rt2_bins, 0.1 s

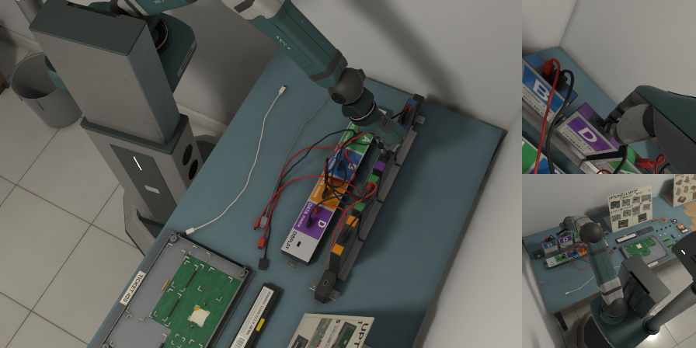R -8 -639 168, -2 6 -100, -9 -99 -6, 0, tips 11 56 119, 14 70 128, 7 45 63. Base. Camera -722 -698 1431, 39 22 -89, 35 -93 -7

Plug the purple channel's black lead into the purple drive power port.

0 128 127 128 128 128 128 255 128 128 128 128 128 128 128 128 128 128 128 128
